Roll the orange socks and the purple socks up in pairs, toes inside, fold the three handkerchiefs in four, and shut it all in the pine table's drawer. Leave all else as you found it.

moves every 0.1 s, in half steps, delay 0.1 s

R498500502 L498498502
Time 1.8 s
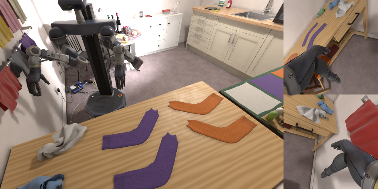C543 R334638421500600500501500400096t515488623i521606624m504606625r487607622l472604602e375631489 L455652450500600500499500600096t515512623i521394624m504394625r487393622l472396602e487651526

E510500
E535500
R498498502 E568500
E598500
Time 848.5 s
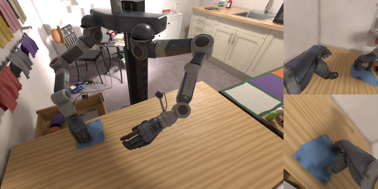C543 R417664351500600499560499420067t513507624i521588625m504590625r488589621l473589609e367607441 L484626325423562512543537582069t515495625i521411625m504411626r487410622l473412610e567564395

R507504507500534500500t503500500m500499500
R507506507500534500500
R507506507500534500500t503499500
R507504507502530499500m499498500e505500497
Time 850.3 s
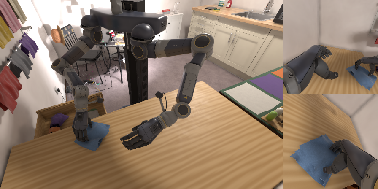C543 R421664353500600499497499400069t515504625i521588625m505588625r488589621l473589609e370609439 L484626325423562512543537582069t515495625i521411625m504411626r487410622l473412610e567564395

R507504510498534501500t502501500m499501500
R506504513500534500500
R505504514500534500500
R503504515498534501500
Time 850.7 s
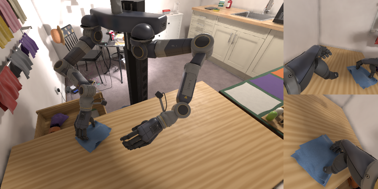C543 R423664354500600500472499404068t515505625i521588625m504589625r488589621l473589609e374610436 L484626325423562512543537582069t515495625i521411625m504411626r487410622l473412610e567564395

R503504515498534501500t501500500m500500501
R503504518500534500500
R503504518500534500500e524504488
R500504517500534500500m500499500e522502487
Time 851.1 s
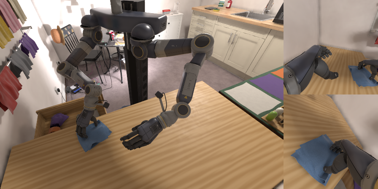C543 R423664356499600500449499414068t515506624i521588625m504589626r488589621l473589609e379612434 L484626325423562512543537582069t515495625i521411625m504411626r487410622l473412610e567564395

R500504517500532500500e522504489
R498504518500528500500e518506495
R497504520500522500500t501499500m500499500
R495504521500520500500m500499500
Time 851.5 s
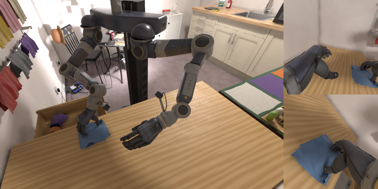C543 R423664359499600500431499428067t516506624i521588625m504589625r488589621l473589609e383613432 L484626325423562512543537582069t515495625i521411625m504411626r487410622l473412610e567564395

R494504523500518500500t500498500
R493504525500518500500t499498500m500499500
R492504523501518502500
R492504523501518502500t498498499m500499500
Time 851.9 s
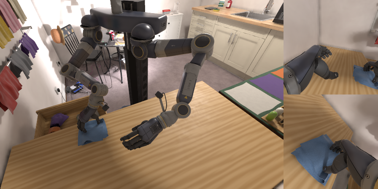C543 R422664363500600499422499438068t517505625i521588625m504588625r488589621l473589609e384614433 L484626325423562512543537582069t515495625i521411625m504411626r487410622l473412610e567564395

R493504525500518500500t497499499
R493504525500518500500
R492504523500518500500
R492504520500518500500
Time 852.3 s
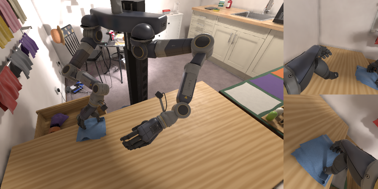C543 R421665367499600500414499449069t515504624i521588625m504588625r488589621l473589609e385616433 L484626325423562512543537582069t515495625i521411625m504411626r487410622l473412610e567564395

R494504519501518502500e505500497
Rt499501501
R499504508500504500500m500501500
R499504506
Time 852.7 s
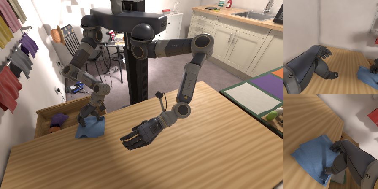C543 R420665370499600500409499458069t515504624i521588625m504588625r488589621l473589609e386616433 L484626325423562512543537582069t515495625i521411625m504411626r487410622l473412610e567564395

hold
R498502504t498501500
R498494504501498502500
R500484503m499501501
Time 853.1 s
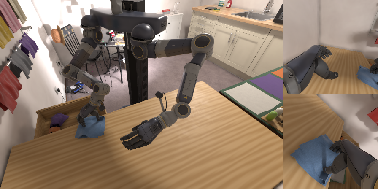C543 R420664371499600500409499459068t515505624i521588625m504588625r488589621l473589609e386617433 L484626325423562512543537582069t515495625i521411625m504411626r487410622l473412610e567564395

R500472503498498501500t500501500
R501468504498496501500t501500500
R500472503m500499500
R500476503500494500500
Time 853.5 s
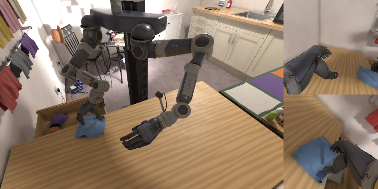C543 R420659371498600500410498457068t514506624i521588625m503589626r488589621l473589609e385615433 L484626325423562513543537582069t515495625i521411625m504411626r487410622l473412610e567564395

R500480503500482500500t501500500
R497484502498472501500
R495486503498466501500e466488514
R493486505500464500500e463486516
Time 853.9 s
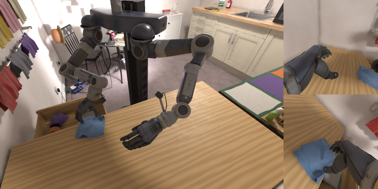C543 R419655371498600499418498443068t515505624i521588625m504588626r488589621l473589609e382614434 L484626325423562513543537582069t515495625i521411625m504411626r487410622l473412610e567564395

R493486505500464500500e462490519
R492488503500466500500e463492521
R491488504500466500500
R489488505497464500500
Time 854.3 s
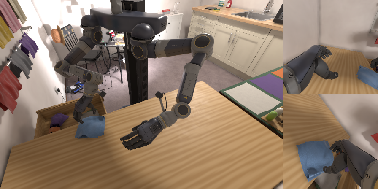C543 R418652371498600499436498423068t515506624i521588625m504588626r488589621l473589609e374611438 L484626325423562513543537582069t515495625i521411625m504411626r487410622l473412610e567564395

R489490505497464500500
R487490506500466500500
R487492506500466500500e465488530
R487492506500464500500e466488531
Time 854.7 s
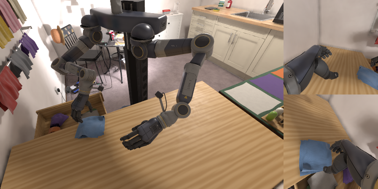C543 R416650372498600498459497409068t515506624i521588625m504588626r488589621l473589609e366610444 L484626325423562512543537582069t515495625i521411625m504411626r487410622l473412610e567564395

R487494506500464500500e467488533
R487494506499466498500e470488533
R487496506499466498500e471488532
R487498506498466501500
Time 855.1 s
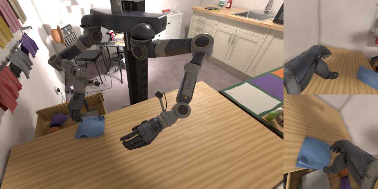C543 R413649373499600497485497401068t515506624i521588625m504588626r488589621l473589609e358607452 L484626325423562512543537582069t515495625i521411625m504411626r487410622l473412610e567564395

R489498508497468500500
R488498511496470498500
R485500510495470496500
R485502513495470496500
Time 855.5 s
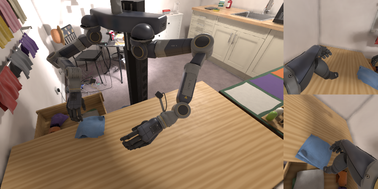C543 R410649374501600495509495401068t515506624i521588625m504588626r488589621l473589609e353605459 L484626325423562513543537582069t515495625i521411625m504411626r487410622l473412610e567564395

R485504513494470499500e480486534
R485504513494470499500
R483502514496470498500
R483502514495470496500
